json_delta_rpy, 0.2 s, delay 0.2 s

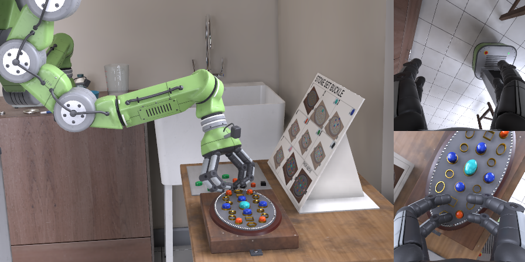R 389 -456 57, 4 -42 -90, -100 -9 0, 22, tips 18 -19 131, 18 19 131, -18 19 131, -18 -20 131. L 277 426 87, 0 0 -100, 0 -100 0, 126, tips 18 74 147, 18 -74 147, -18 -74 147, -18 74 147. Base. Camera -367 -1688 541, 46 86 -23, 87 -48 -4

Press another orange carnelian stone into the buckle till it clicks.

{"right": {"grip": 0.16, "thumb": {"thumb_x": 0.0, "thumb_y": 2.5, "thumb_z": 0.0}, "index": {"index_x": 0.0, "index_y": -2.6, "index_z": 0.0}, "middle": {"middle_x": 0.0, "middle_y": -2.3, "middle_z": 0.6}, "ring": {"ring_x": 0.0, "ring_y": 3.3, "ring_z": -0.5}}}
